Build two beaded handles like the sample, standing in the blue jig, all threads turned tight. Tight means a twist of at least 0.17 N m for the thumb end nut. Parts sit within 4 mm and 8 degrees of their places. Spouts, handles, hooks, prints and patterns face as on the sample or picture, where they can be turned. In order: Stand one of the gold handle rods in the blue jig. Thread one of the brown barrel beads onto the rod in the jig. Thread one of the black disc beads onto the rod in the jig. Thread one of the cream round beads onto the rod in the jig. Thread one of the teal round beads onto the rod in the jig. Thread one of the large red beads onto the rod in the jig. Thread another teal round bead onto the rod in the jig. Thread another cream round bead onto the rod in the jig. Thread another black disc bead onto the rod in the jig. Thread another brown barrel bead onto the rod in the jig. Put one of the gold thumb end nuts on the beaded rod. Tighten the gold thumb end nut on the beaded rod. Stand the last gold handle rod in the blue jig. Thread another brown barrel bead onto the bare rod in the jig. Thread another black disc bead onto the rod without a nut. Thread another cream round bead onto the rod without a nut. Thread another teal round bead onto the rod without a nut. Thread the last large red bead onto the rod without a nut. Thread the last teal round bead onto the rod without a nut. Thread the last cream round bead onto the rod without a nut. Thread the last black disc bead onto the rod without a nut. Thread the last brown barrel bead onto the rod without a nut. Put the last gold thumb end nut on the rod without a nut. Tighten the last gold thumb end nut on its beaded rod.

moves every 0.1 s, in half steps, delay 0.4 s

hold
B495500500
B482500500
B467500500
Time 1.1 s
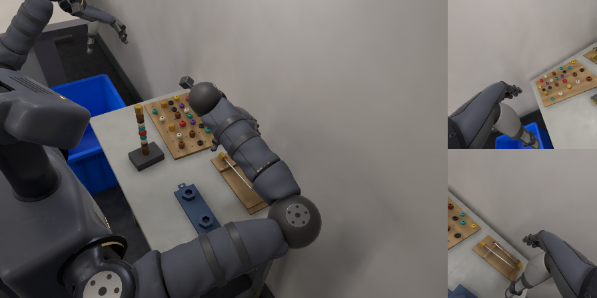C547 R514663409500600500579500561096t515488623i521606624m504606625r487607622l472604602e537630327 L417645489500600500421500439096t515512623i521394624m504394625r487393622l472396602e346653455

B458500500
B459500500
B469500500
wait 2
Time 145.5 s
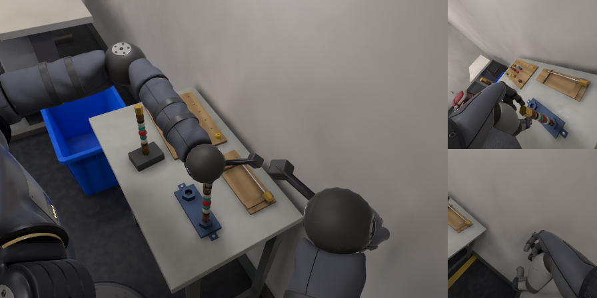C547 R552627316500600500579500561021t516522606i517573607m506544574r490540566l478539559e506607230 L498667377501600502511502401010t516471625i515435626m507457574r490460566l479461559e451609411

L500500500502572501500t501490497i502509497m500500497r500500497l500500498
L499500502500590503500t500487496i502511496l501500497e466496554
L500498503500598503500m500500497r500500497
L500500503500602503500i501511497m500500497r500500497l501499498
L500498500502602501500m500500497r500500497l500500498
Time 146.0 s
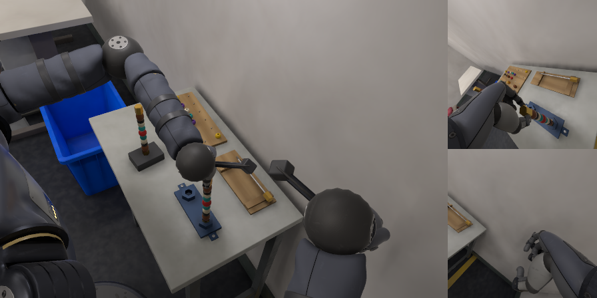C547 R552627316500600500579500561021t516522606i517573607m506544574r490540566l478539559e506607230 L498667377501600502480503402007t516469625i515438625m507457573r490460565l479461559e448606416

L498498499500602503500m500500497r500500497l500500498
L500500500500602503500i502512496m500500497r500500497l500500498e430496563
L500500500499602502500
L500498500499596502500m500500497r500499498l500499498
L500498500499586502500
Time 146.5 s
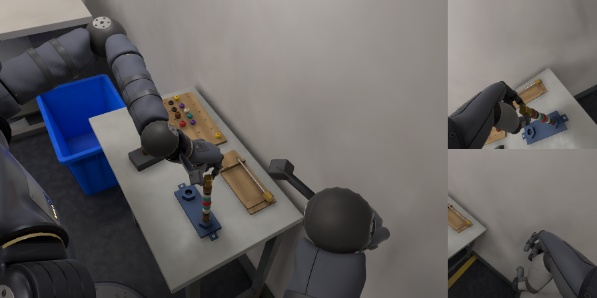C547 R552627316500600500579500561021t516522606i517573607m506544574r490540566l478539559e506607230 L498668377500600503409501458006t516468624i515437626m507456568r490460560l479460555e433605434

L500500500499580502500
L502500501500576503500t499488497m500499498r500499499l500499499
L502498501500574503500
L501498498500576503500e510556500
L501500498502582501500i502511497r499499499e521584491
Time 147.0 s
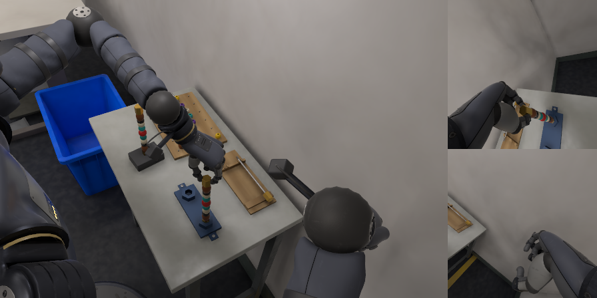C547 R552627316500600500579500561021t516522606i517573607m506544574r490540566l478539559e506608230 L498668377501600503409500541006t516469624i515438625m507456564r490459558l478459552e421606444

L500500500500588503500
L497500500500596503500
L498500499502600501500
L500500497502602501500
L500500500502604504500e571490428
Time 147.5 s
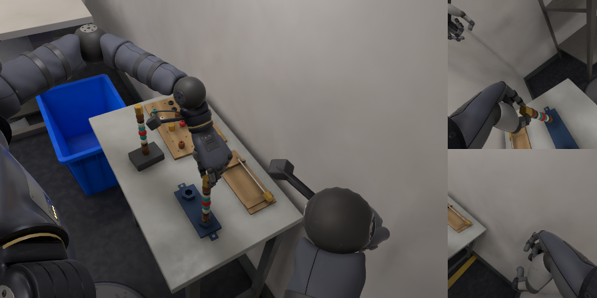C547 R552627316500600500579500561021t516522606i517573607m506544574r490540566l478539559e506608230 L498667377501600503460498592007t516469625i516438625m507455563r490458556l478458551e425621442

L499500502502604504500e570474422
L498500499503602502500e564466420
L498500499502592501500e551466428
L499500502502576501500
L499500504502546501500
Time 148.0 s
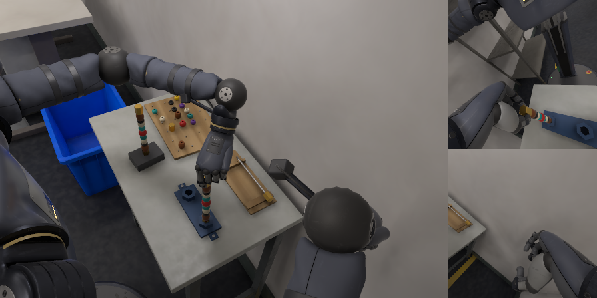C547 R552627316500600500579500561021t516522606i517573607m506544574r490540566l478539559e506607230 L498667377501600502543498590007t516468625i516438625m507455563r490458556l478458551e438624430

L499500502503518500500
hold
hold
hold
Lt500490497i501509497r500499499
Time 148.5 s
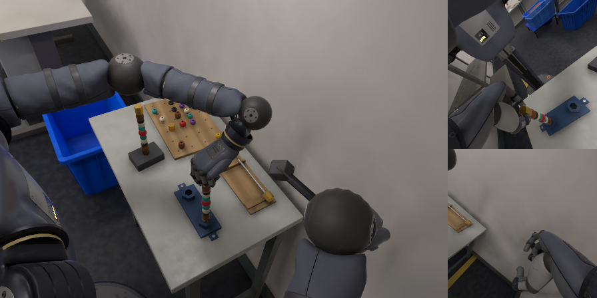C547 R552627316500600500579500561021t516522606i517573607m506544574r490540566l478539559e506607230 L498668377501600502589498546007t515468625i516438625m507455563r490458556l478458551e450618413

L500500500500494500500t500496499i500504499
L499500502500470500500t500501500i500499500r500501500
L499500502500442497500t500502500i500498500r500501500e475502546
L500500503500420497500t500503500i500497500
L500500503500406497500t500504500i500496500
L499500502497400498500t501506500i500494500m500501505r500501504l500500502e436502580
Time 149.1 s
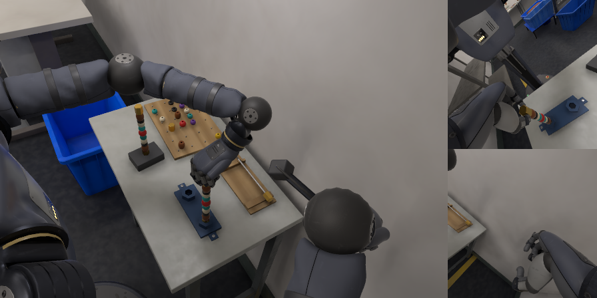C547 R552627316500600500579500561021t516522606i517573607m506544574r490540566l478539559e506607230 L498668377501600503587498550008t515469625i515437625m507455563r490457556l478458551e449618415

L500498500498398496500i500496500m500501506l500501503
L500498500498398496500t500502500m499500506r500501507
L498498499498400496500m499500506l501502505e431476559
L499500502498406496500m499500505r500500504
L500498500498412496500m500500502r500500502l500500503e456438527
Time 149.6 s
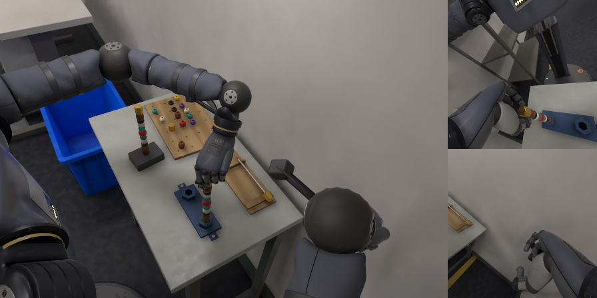C547 R552627316500600500579500561021t516522606i517573607m506544574r490540566l478539559e506607230 L498668377500600503525497597017t515475625i515431625m507456565r490459558l478459552e435618434

L500498500498420496500m500500502r500500502l500500502
L500498500498428496500e484430498
L500500497497434498500
L498500499498432499500e498474496
L498500499498428499500e505526503
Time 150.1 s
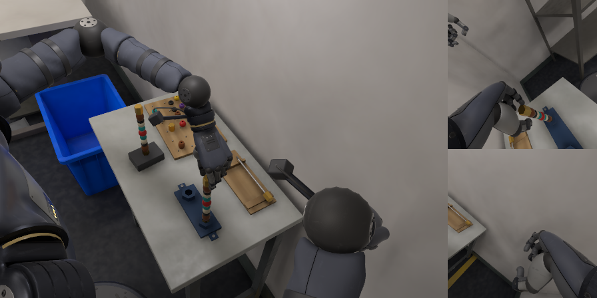C547 R552627316500600500579500561021t516522606i517573607m506544574r490540566l478539559e506607230 L498667378501600503442498581018t515476625i515429625m506457572r490460565l478460558e422606444

L502500501498424499500e515560503
L503500502500416497500e531548488
L502500501500404497500
L501498498500398497500
L501498498500398497500
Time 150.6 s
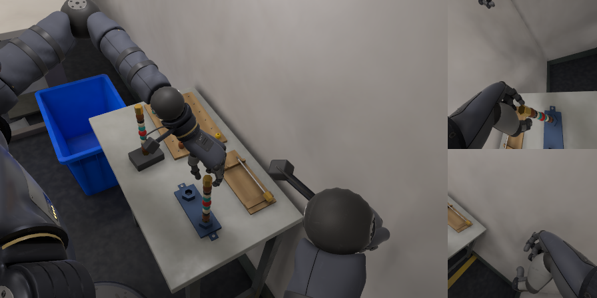C547 R552627316500600500579500561021t516522606i517573607m506544574r490540566l478539559e506607230 L498668377501600502404500530018t515476625i515429625m506457574r490460566l478461559e422605443

L500500500501398498500e570490429
L499500502501398498500e567488423
L500500500501398498500e560492423
L498502499498398499500
L498500499500408500500e540516440
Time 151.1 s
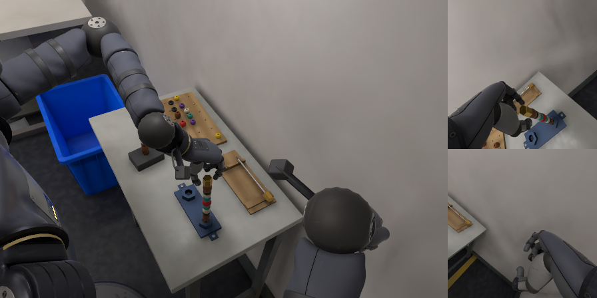C547 R552627316500600500579500561021t516522606i517573607m506544574r490540566l478539559e506607230 L498667377501600501417502445018t515476625i515429625m506457574r490460566l478461559e437608430

L498500499500424500500
L499500502500452500500e518500468
L499500502500480500500
hold
hold
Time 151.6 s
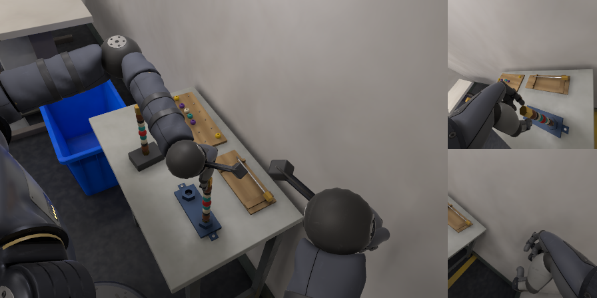C547 R552627316500600500579500561021t516522606i517573607m506544574r490540566l478539559e506607230 L498667378501600503491503400018t515476625i515429625m506457574r490460566l478461559e449610414

L500500500500502500500t500496500i500502500
Lt500494500i500505500
L502500501500502500500t500494500
L500500500500508500500t500494500i500505500
L500500500500530500500t500495500i500505500
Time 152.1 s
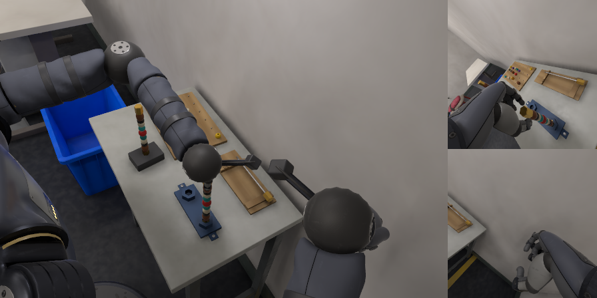C547 R552627316500600500579500561021t516522606i517573607m506544574r490540566l478539559e506607230 L498667378501600503506503400017t515476625i515430625m506457574r490460566l478461559e450609412

L499500502499554502500t500495500i500505500
L499500502500578503500t500497499i500503499
L499500502500594503500t500493498i501506498m500500499r500500499l501500499e459476557
L499500502500600503500t500489496i501511496m500500497r500500497l501500497
L500500500502600501500t500488496i502511497e442482567
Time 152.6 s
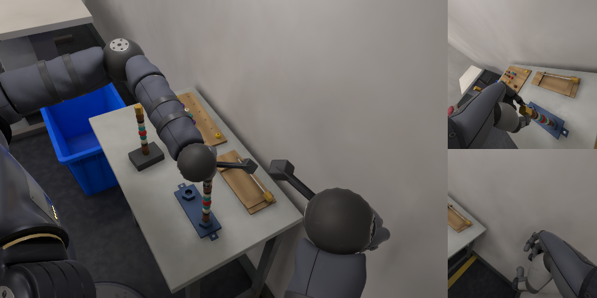C547 R552627316500600500579500561021t516522606i517573607m506544574r490540566l478539559e506607230 L498667378501600502484502401008t515469625i515435626m506457574r490460566l478461559e448607416

L500500500502600501500t500488496i502512497m500500497r500500497l501500497
L500498500500602503500m500500497r500500497e432494564
L500500500499602504500m500500497l500500498
L500500500499598502500m500500497r500500497l500500498
L502500501499588502500e455492532
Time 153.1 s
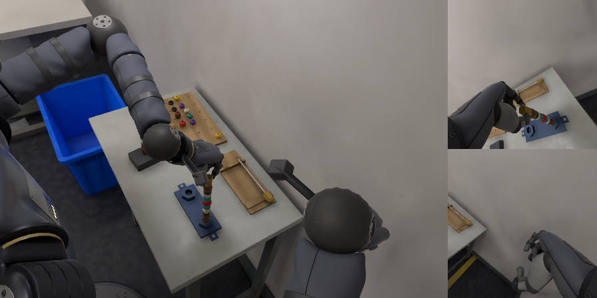C547 R552627316500600500579500561021t516522606i517573607m506544574r490540566l478539559e506607230 L498668378501600503412502452006t516467624i516436625m506456571r490460563l479461556e435603432

L502500501499578502500m500500497r500499497l500499498
L502498501499572502500
L502500501499570502500m500500497r500499498l500499498
L500500500500570503500e502524504
L499500502500572503500
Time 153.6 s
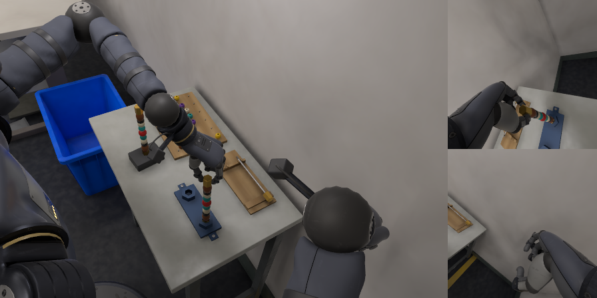C547 R552627316500600500579500561021t516522606i517573607m506544574r490540566l478539559e506607230 L498668378501600503406500535006t516468624i516437625m506456566r490460559l479460553e422602443

L500500500502578501500m500499499r499499499l500499499
L500500500502584501500e537552480
L498500499500592503500
L498500499500598503500r500498499e565530450
L500500497503602502500
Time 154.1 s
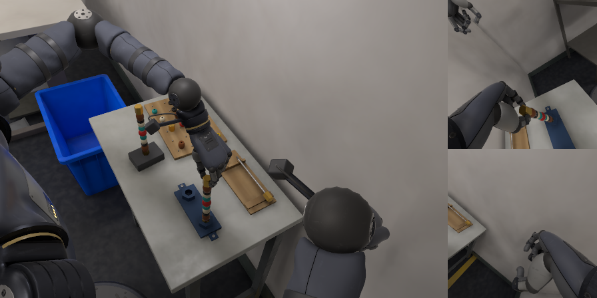C547 R552627316500600500579500561021t516522606i517573607m506544574r490540566l478539559e506607230 L498668378501600503448498585006t516468624i516437625m506456563r490459557l478459551e423611443

L500500500503602502500
L500500500503602502500e567496423
L497500500503600502500
L497500500503590502500
L499500502503576502500
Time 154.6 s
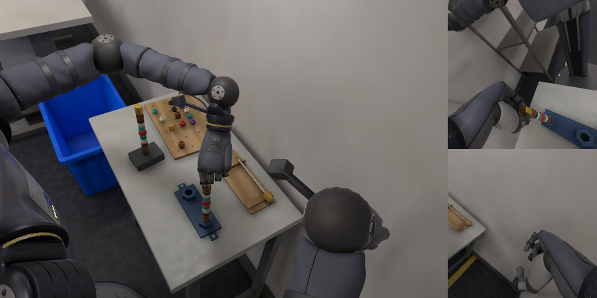C547 R552627316500600500579500561021t516522606i517573607m506544574r490540566l478539559e506607230 L498668377501600502534498594007t516468624i516437625m506455563r490457556l478458550e439619430

L499500502502546501500e524490463
L499500502502518501500
hold
hold
hold
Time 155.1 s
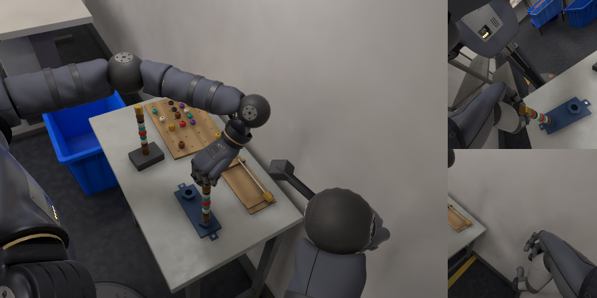C547 R552627316500600500579500561021t516522606i517573607m506544574r490540566l478539559e506607230 L498668377501600502588499547007t516468624i516437625m506455563r490457556l478458550e450617414

Lt499490497i501509497
L500500500501494498500t500496499i501504499
L500500500500470497500t500501500i500499500
L500500500500442497500t500502500i500498500
L500500503500418497500t501503500i500497500e458504566
L500500503498404496500t501504500i500496500
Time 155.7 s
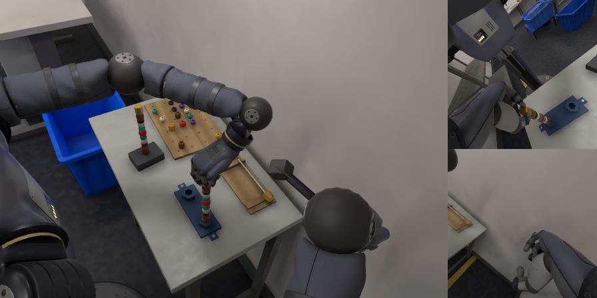C547 R552627316500600500579500561021t516522606i517573607m506544574r490540566l478539559e506607230 L498668377500600503589498546007t515468624i515437625m506455563r490457556l478458550e450617413

L499498502498398496500t501506500i500495500m500501505r500501502l500501501e435502581
L499498502497398498500t500505500i500497500m500500506r500502506l501502505
Re500500500 L499498502498398496500m500500506r500502504l500502504e430482568
L500500500498398496500m500500506r500503504l501501506
L500498500498404496500i499500500m500501504r500501505e443456543
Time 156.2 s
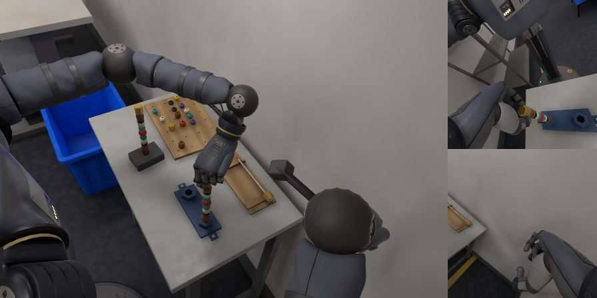C547 R552627316500600500579500561021t516522606i517573607m506544574r490540566l478539559e506607230 L498668377501600503541497591014t516473625i516432625m506455563r490457556l478458550e438618430

L500498500498414496500m500501503l501500504e458434524
L500498500498422496500m500500502r500499503
L498498499497430498500r500500502e483424496
L500500497498436499500r500500501
L498500499498436499500e501462488
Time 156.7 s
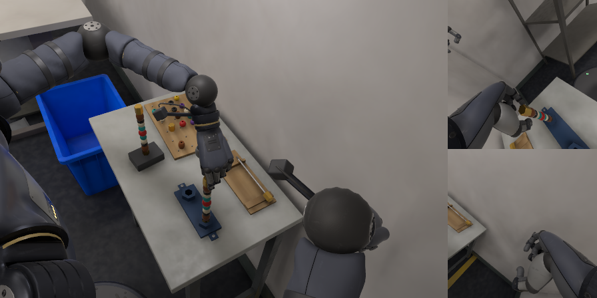C547 R552627316500600500579500561021t516522606i517573607m506544574r490540566l478539559e506607230 L498668378501600503453498588018t515477625i515430625m506457572r490460564l479461558e423608443

L498500499498432499500e507518500
L502500501500428497500e511554508
L502500504500420497500e525554496
L502500501500408497500
L503498500500400497500
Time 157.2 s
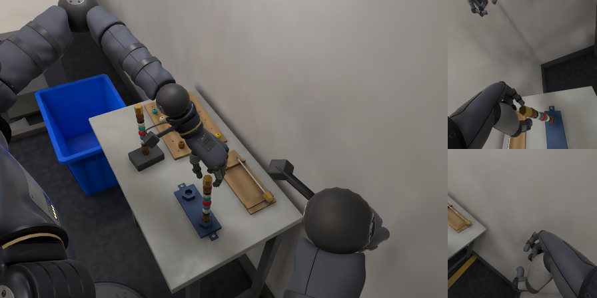C547 R552627316500600500579500561021t516522606i517573607m506544574r490540566l478539559e506607230 L498668377501600503410499543018t515477625i515430625m506457574r490460566l479461559e422597442

L502498497500396497500
L501500498500396497500e570502432
L499500502501396498500e566490424
L499500502500396500500
L498500499500396500500
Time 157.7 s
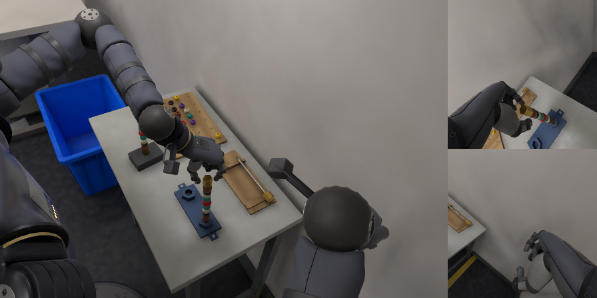C547 R552627316500600500579500561021t516522606i517573607m506544574r490540566l478539559e506607230 L498668378501600502404501473019t515477625i515430625m506457574r490460566l479461559e430604437

L498502499500402500500
L498502499500414500500e533518447
L498500499500438500500e521496461
L499498502501470498500
hold
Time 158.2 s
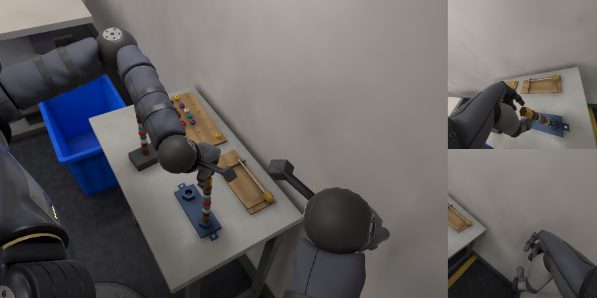C547 R552627316500600500579500561021t516522606i517573607m506544574r490540566l478539559e506607230 L498667378501600502476503403019t515477625i515430625m506457574r490460566l479461559e448609416

hold
hold
L500500497t499494500i500505500
L498500496
L497500498499502502500t500494500i501506500
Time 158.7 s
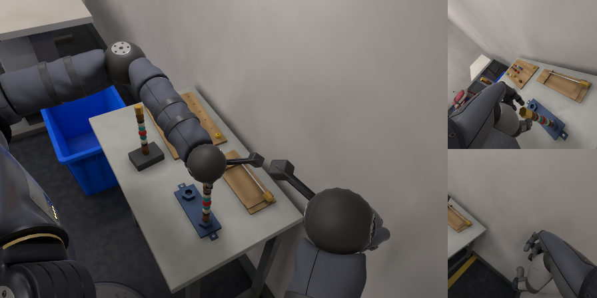C547 R552627316500600500579500561021t516522606i517573607m506544574r490540566l478539559e506607230 L498668378501600503513503401019t515477625i515430625m506457574r490460566l479461559e451608411

L498500499499508502500t500495500i500506500
L500500500500530500500t500495500i500505500
L500500503500556500500t500499499i500502499
L499500502500580503500t500495498i501505498r500500499e471498551
L499500502500594503500t500490497i501510497m500500497r500500497l500500497
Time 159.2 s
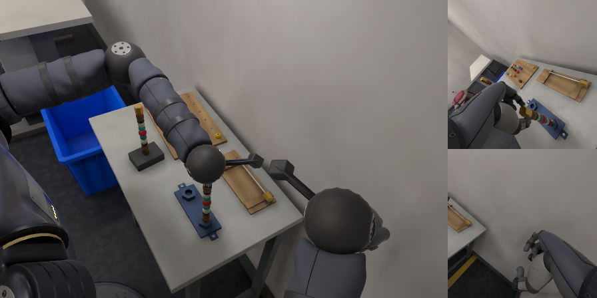C547 R552627316500600500579500561021t516522606i517573607m506544574r490540566l478539559e506607230 L498668377500600503512503401010t515471625i515435626m506457574r490460566l479461559e450608411

L499500502500600503500t500487497i502511497
L499500502502602501500t500488497m500500497r500500497
L500500500500602503500i502511497m500500497r500500497l501499498e437486568
L500500500500602503500m500500497l501499498
L500500500500604503500m500500497r500500497l501499498
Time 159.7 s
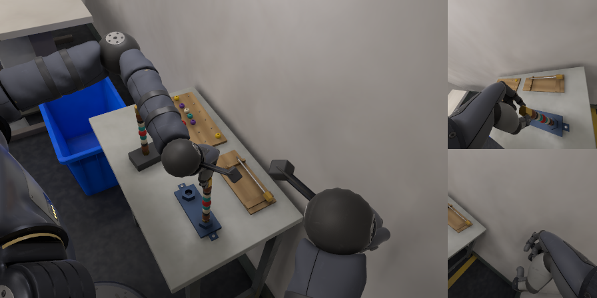C547 R552627316500600500579500561021t516522606i517573607m506544574r490540566l478539559e505607230 L498668378501600502449502414007t516469624i515438625m507456572r490460564l479461558e442606424

L499500502500602503500m500500497l500500498e434502554
L499500502499592502500m500500497r500499497l500500498
L502500501499584502500
L503500500499578502500m500500497l500499498
L502500501498574503500
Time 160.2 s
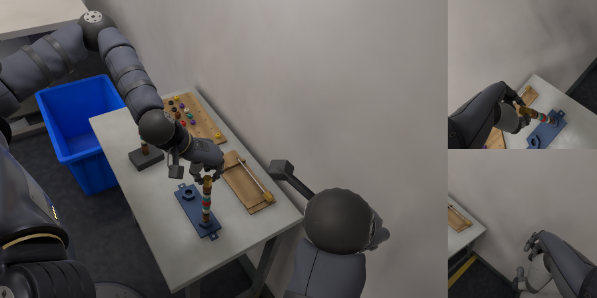C547 R552627316500600500579500561021t516522606i517573607m506544574r490540566l478539559e506607230 L498668377500600503400501493007t516469624i516438625m507456568r490460560l479460554e426605441

L502500501500574503500m500499498r499499499
L500500500500578503500e514574498
L498500499500584503500e528590485
L499502502500590503500r500499499
L500502500502598501500
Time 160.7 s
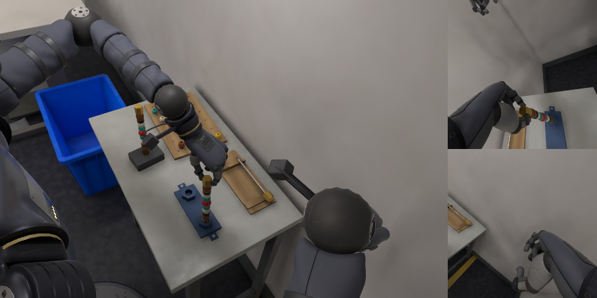C547 R552627316500600500579500561021t516522606i517573607m506544574r490540566l478539559e506607230 L498668378501600503422499563007t516469625i516438625m507456564r490459557l478459552e421609445

L501500498502602501500
L500500497503604502500e572496433
L498502499503604502500e572484426
L499500502503604502500
L499500502503598502500e556466425
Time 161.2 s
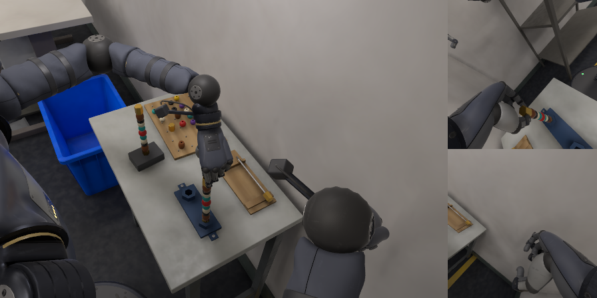C547 R552627316500600500579500561021t516522606i517573607m506544574r490540566l478539559e506607230 L498668377501600502493498600008t516469625i516438625m507455563r490458556l478459551e432624436

L499500502503586502500
L499500502503566502500e532478449
L499500502502534501500
hold
hold
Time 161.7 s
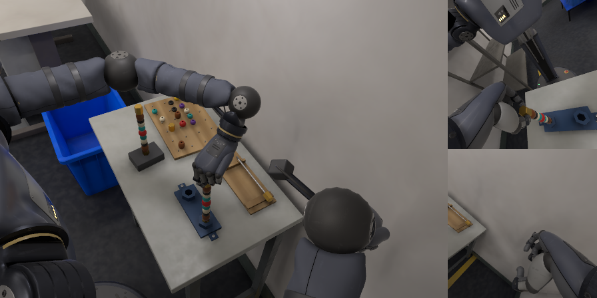C547 R552627316500600500579500561021t516522606i517573607m506544574r490540566l478539559e506607230 L498668377501600502576498565008t515469625i516438625m507455563r490458556l478459551e448618417

hold
hold
Lt500493498i501506498
L500500500500494500500t500499500i500501500
L500500500498470499500t500501500i500499500
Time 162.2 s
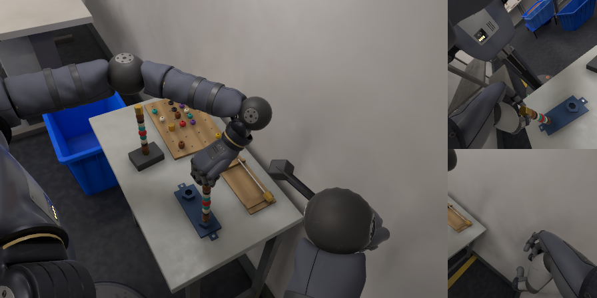C547 R552627316500600500579500561021t516522606i517573607m506544574r490540566l478539559e506607230 L498668377501600502588498547008t515469625i516438625m507455563r490458556l478459551e450617413

L500500500500444497500t500502500i500498500
L500500503500420497500t501503500i500496500e459502564
L499500502500404497500t501506500i500494500m500500502r500501501l500501501
L499500502498398496500t500505500m500501505r500503503l500501504
L500500500498398496500m500500506r500501506l500501503e428500577
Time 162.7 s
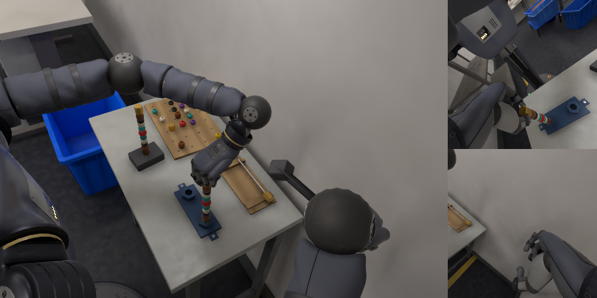C547 R552627316500600500579500561021t516522606i517573607m506544574r490540566l478539559e506607230 L498668377501600502584498555009t515470625i516437626m507455563r490458556l478459551e449618415

L500498500498396496500i499499500m499500506r500501505l501501506
L500498500498398496500m499500506e432468557
L500500500498406496500m500501504r500500502l501501504
L500498500498414496500m500501503r500500502e457436526
L500498500498422496500r500500502
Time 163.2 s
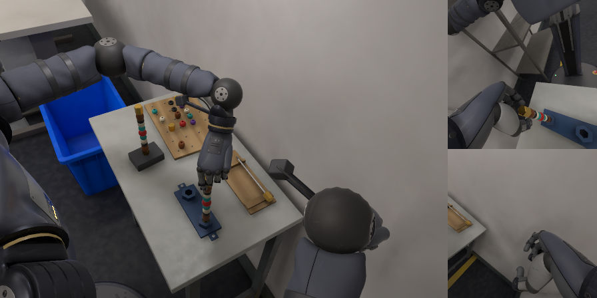C547 R552627316500600500579500561021t516522606i517573607m506544574r490540566l478539559e506607230 L498668377501600503514496599018t515476625i516430626m507456568r490460560l478460554e435619434

L498498499497430498500m500500501r500500502
L498500499497434498500
L500500500498434499500e501466491
L500500500500428500500e508516499
L500500500500424497500e515556503
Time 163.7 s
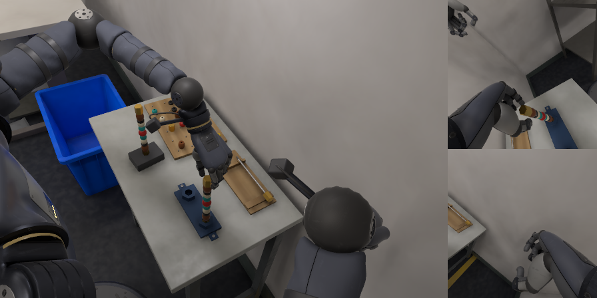C547 R552627316500600500579500561021t516522606i517573607m506544574r490540566l478539559e506607230 L498668378501600503430499572018t515477625i515430626m506457574r490460565l479461559e421602443

L502500501500416497500e531558490
L502498501500406497500
L501500498500398497500e563502449
L501500498500396497500
L502498501500396497500e569492427
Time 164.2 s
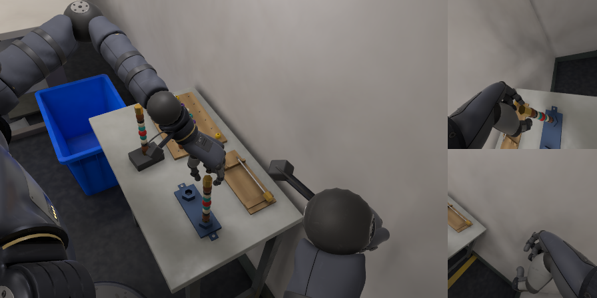C547 R552627316500600500579500561021t516522606i517573607m506544574r490540566l478539559e506607230 L498668378501600503401500514018t515477625i515430626m506457574r490460566l479461560e424606442

L499500502501396498500
L499500502500396500500e559496424
L498502499498396499500
L498500499501404498500e540518440
L498500499500418500500e529514452
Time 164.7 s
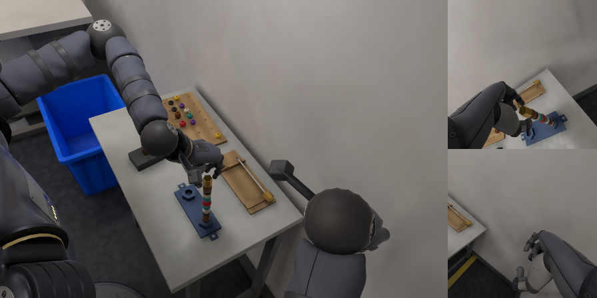C547 R552627316500600500579500561021t516522606i517573607m506544574r490540566l478539559e506607230 L498668378502600502430503429018t515477625i515430626m506457574r490460566l479461560e441607426

L499498502500444500500e517494466
L499500502500474500500
hold
hold
Lt500498500i500502500
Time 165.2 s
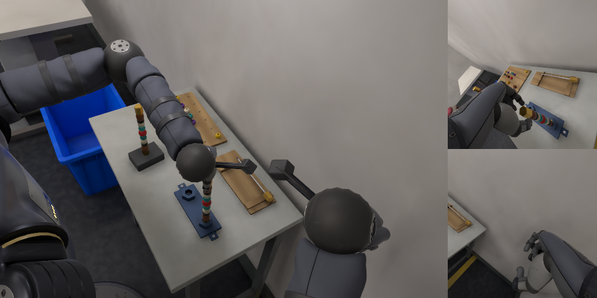C547 R552627316500600500579500561021t516522606i517573607m506544574r490540566l478539559e506607230 L498668378501600502507502400018t515477625i515430626m506457574r490460566l479461560e450609412

L498500499500502500500t500494500i500506500
hold
L500500500500502500500t500494500i501506500
L500500500500508500500t500495500i501506500
L500500500500530500500t500495500i501506500
